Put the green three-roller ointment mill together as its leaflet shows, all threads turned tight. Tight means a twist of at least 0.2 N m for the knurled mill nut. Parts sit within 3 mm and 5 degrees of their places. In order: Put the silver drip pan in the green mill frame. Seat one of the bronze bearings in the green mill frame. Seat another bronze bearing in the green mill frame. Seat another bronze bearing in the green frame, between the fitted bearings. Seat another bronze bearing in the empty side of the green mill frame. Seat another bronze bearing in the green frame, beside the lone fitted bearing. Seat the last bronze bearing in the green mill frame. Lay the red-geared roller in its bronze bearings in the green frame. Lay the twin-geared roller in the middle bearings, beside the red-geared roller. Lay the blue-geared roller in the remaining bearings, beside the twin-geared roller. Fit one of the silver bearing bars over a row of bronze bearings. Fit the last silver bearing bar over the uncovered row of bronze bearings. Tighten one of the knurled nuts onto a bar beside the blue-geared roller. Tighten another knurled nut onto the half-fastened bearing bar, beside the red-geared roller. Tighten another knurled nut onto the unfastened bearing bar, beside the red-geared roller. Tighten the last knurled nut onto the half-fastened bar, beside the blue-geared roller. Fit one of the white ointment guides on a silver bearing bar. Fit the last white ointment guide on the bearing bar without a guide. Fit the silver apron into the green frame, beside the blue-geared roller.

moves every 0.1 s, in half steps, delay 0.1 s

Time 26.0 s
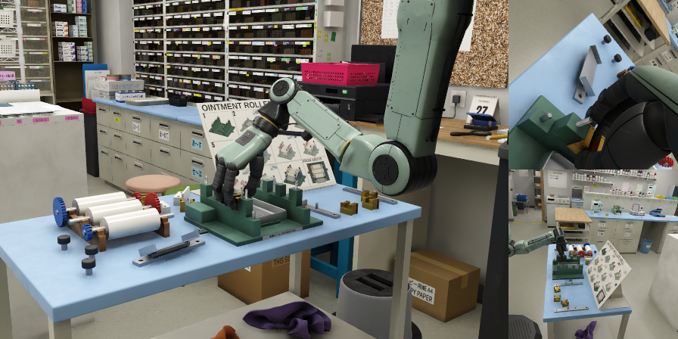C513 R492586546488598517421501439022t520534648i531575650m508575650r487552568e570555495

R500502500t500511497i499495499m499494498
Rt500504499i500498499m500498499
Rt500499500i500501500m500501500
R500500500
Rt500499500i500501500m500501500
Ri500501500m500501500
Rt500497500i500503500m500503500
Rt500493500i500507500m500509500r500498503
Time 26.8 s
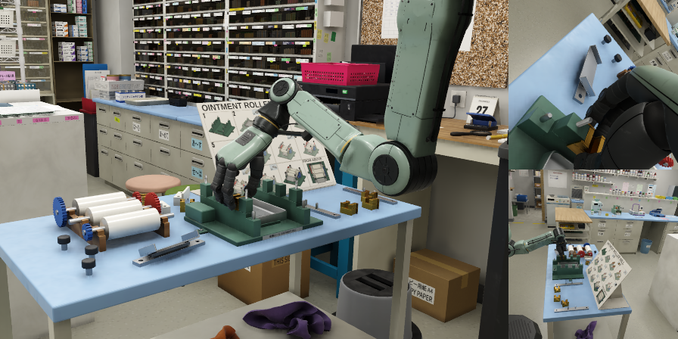C513 R492586546488598517421501439027t520531649i531578650m508577650r487552568e570555495

Rt500493500i500508500m500509500r500497507
Rt500496500r500497508
R500496500t499500500r500498508
R503472497t500501500
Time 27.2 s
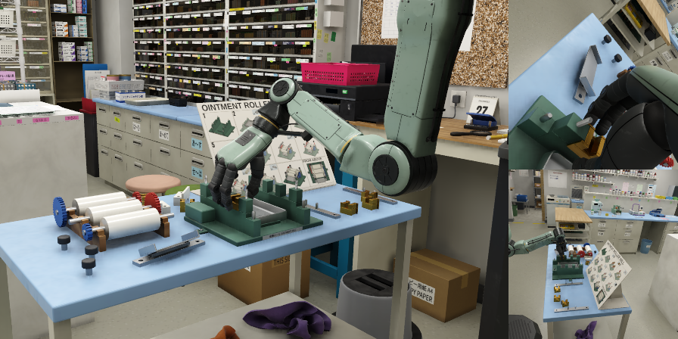C513 R492586546488598517421501439041t520525649i531585650m508586650r487549576e570555495

R505446497500502500500r500500503
R509434506498510499500r500500502
R513434520496524499500
R522442547495548497500
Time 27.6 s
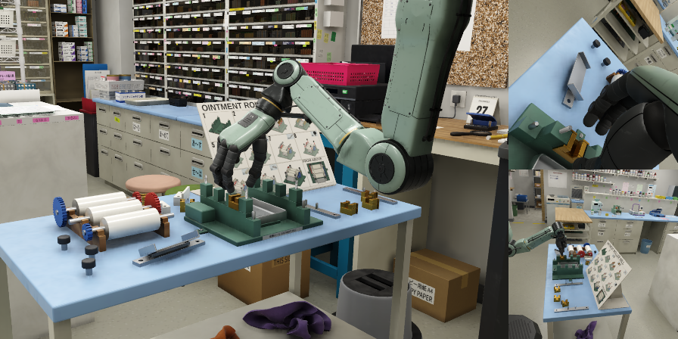C513 R494573548490598517416501446041t520526649i531586650m508586650r487548579e569554497

R533454571493568496500
R535466578490578497500
R534476575490580499500
R532484573492580500500
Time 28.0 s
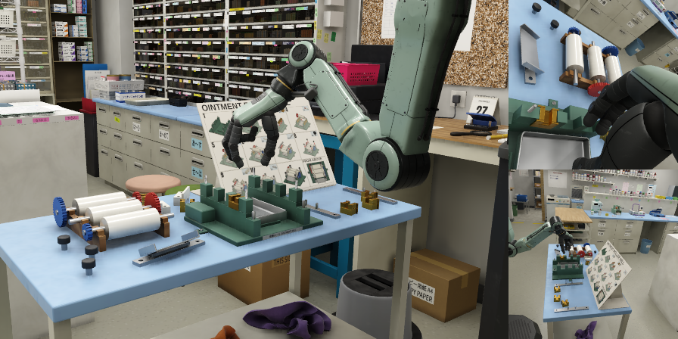C513 R502564563500599511400500500041t520526649i531586650m508586650r487548580e569554500

R533488571494580500500
R535490571493580502500
R537490576493580502500
R540488583495580505500
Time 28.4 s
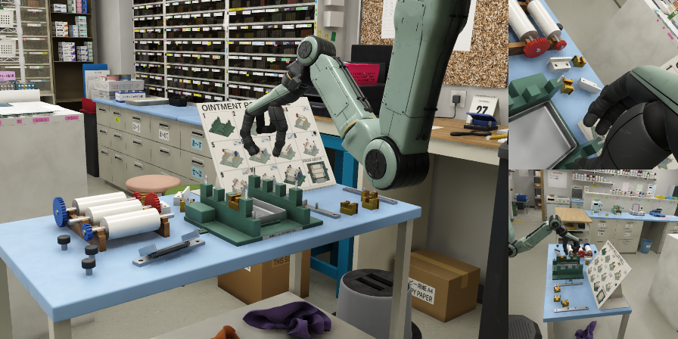C513 R510562579503600503419501558041t520526649i531586650m508586650r487548580e568554502

R541486588497576505500
R539488579499558504500
R533488563499536502500
R519494536500518500500
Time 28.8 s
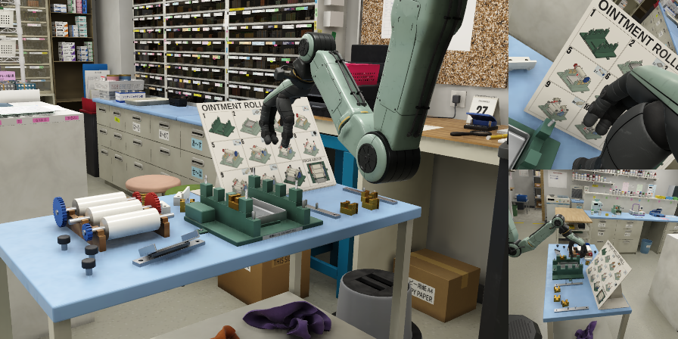C513 R518559596500600499452501588041t520526649i531586650m508586650r487548580e566552510

R505498512
hold
hold
hold
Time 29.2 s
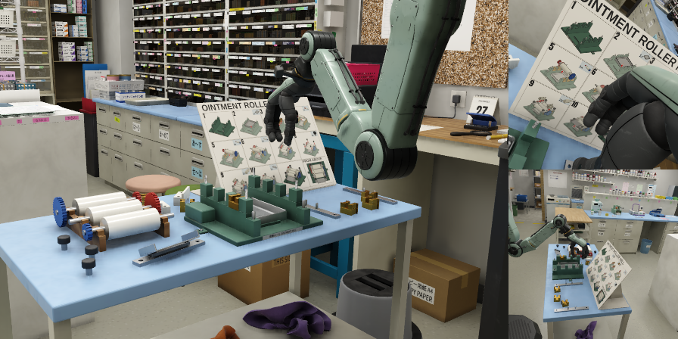C513 R519558598500600499454501589041t520526649i531586650m508586650r487548580e566552510

R500500500
B500500503
B500500508
B500500515
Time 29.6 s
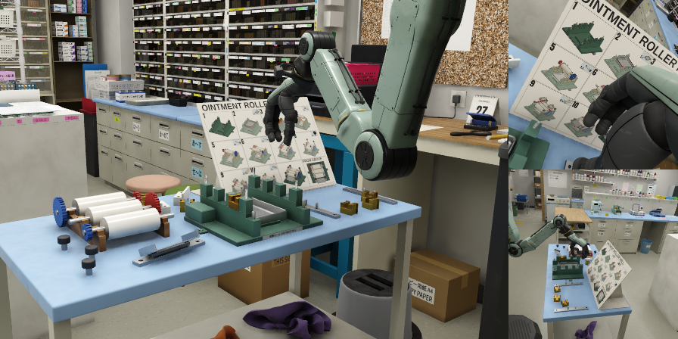C513 R518558597500600499454501589041t520526649i531586650m508586650r487548580e566552510

B500500521
B499500526
R498500499 B499500531
B499500536
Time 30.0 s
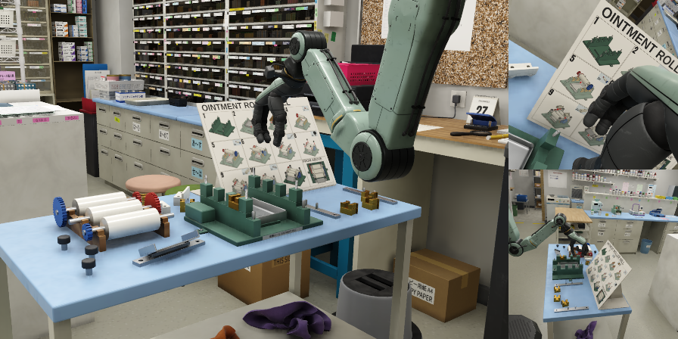C513 R508558590500600499446501584041t520526649i531586650m508586650r487548580e563552508

B499500541
B499500546
B499500551
R501500498 B499500554
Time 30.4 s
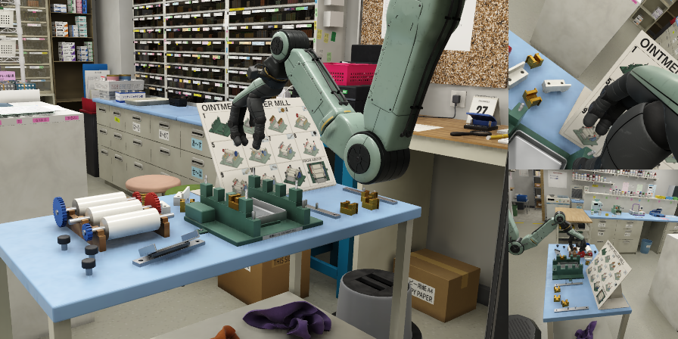C513 R493558577500600499435501576041t520526649i531586650m508586650r487548580e559552503

B499500557
B499500560
R498500499 B499500562
B499500564
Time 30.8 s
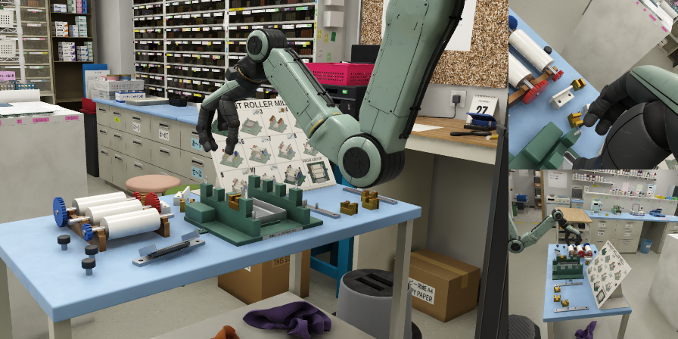C513 R477558556500600499422501563041t520526649i531586650m508586650r487548580e555552496

B499500566
B499500568
B499500568
B499500568
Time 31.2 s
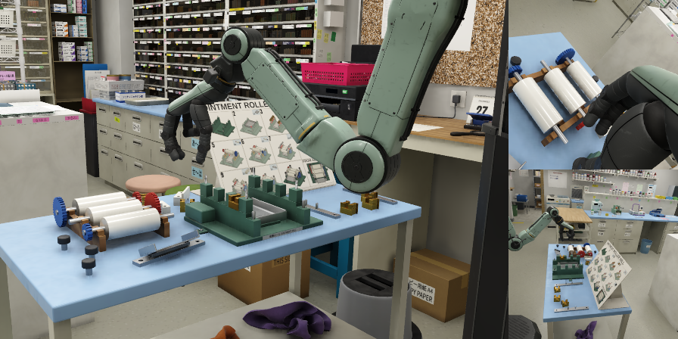C513 R463558530500600500411501545041t520526649i531586650m508586650r487548580e552552487

B498500567
B498500567
B499500565
B499500563
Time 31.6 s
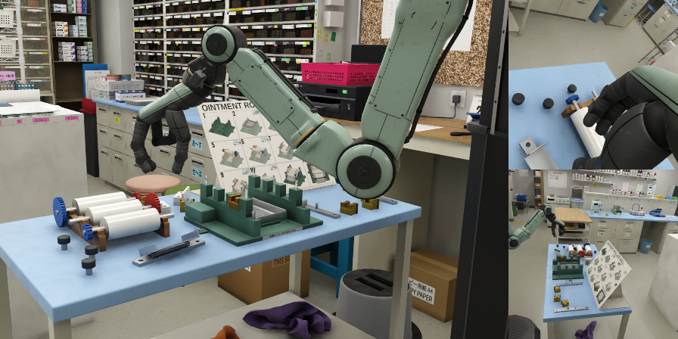C513 R455558501501600500403501526041t520526649i531586650m508586650r487548580e551552478

R500500500 B499500560
B499500557
B499500554
B499500550
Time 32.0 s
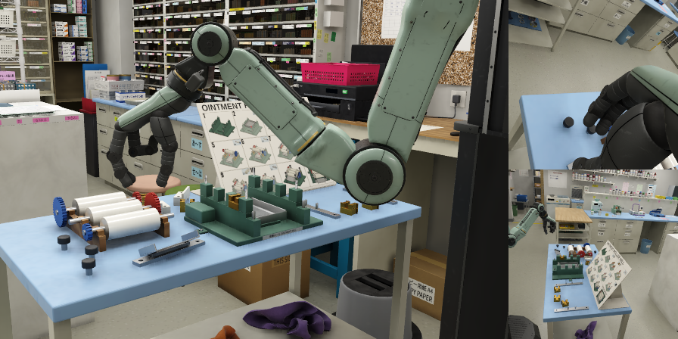C513 R453558476501600500400501508041t520526649i531586650m508586650r487548580e552552470

B499500546
B499500542
B499500537
B500500531
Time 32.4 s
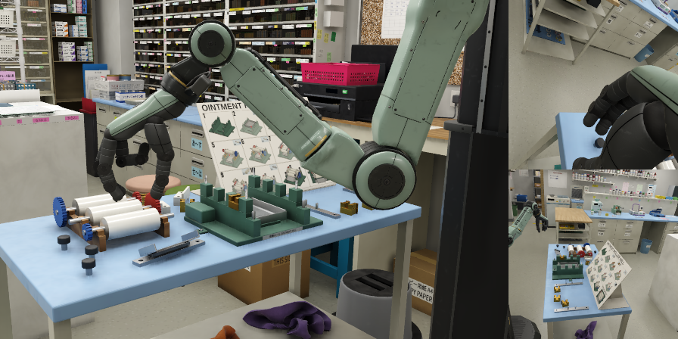C513 R455558457501600500400501494041t520526649i531586650m508586650r487548580e554552465

R499500502 B500500526
R499500502 B499500521
B499500515
R501500502 B500500509
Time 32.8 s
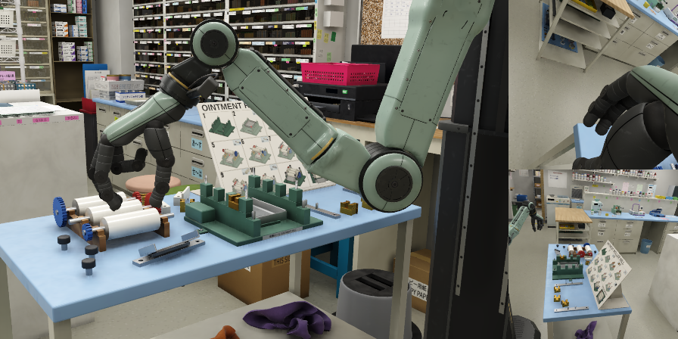C513 R457558448501600500401501488041t520526649i531586650m508586650r487548580e555552462

B501500504
B509500501
R498500499 B522500499
B534500499
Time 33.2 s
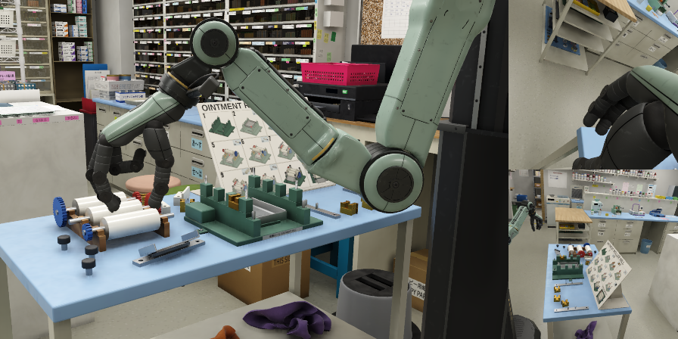C513 R454558445500600499401500487041t520526649i531586650m508586650r487548580e551552459

B538500499
B532500499
B519500499
B505500498
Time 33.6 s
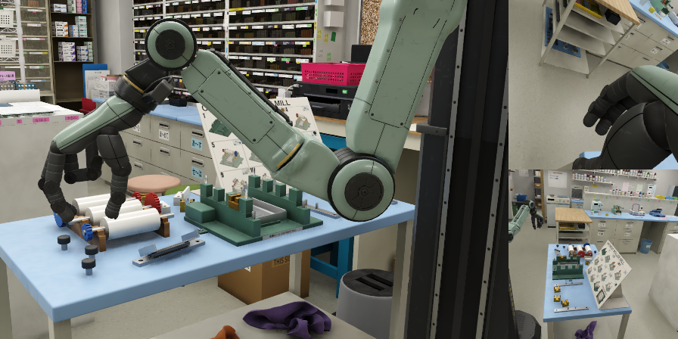C513 R441559435501600500401501487041t520526649i531586650m508586650r487548580e540552451

B500500494
B501500488
B503500481
B504500474
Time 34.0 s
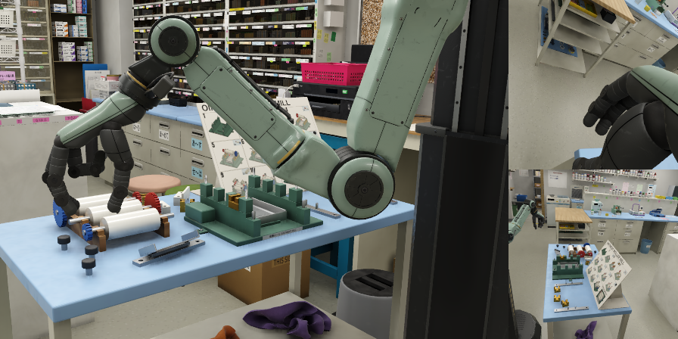C513 R441558441500600500400500491041t520526649i531586650m508586650r487548580e540552452

B506500468
R503498505 B507500463
B507499457
B508499452
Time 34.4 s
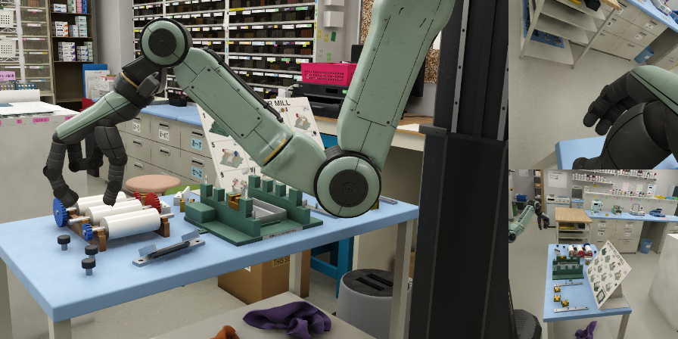C513 R437558456500600500400500502041t520526649i531586650m508586650r487548580e536552455

B509499448
B510499445
B511499441
R501498502 B511499439
